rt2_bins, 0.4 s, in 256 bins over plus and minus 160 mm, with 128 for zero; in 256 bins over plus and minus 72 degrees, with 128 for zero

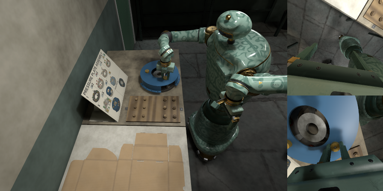R 455 -80 86, 0 -1 -100, -89 45 0, 27. L 284 378 221, 0 0 -100, 0 -100 0, 110. Base. Camera 661 785 925, -3 -66 -75, -99 14 -8

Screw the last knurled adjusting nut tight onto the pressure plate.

0 128 128 128 128 128 132 166 128 128 128 128 128 128 0 128 128 128
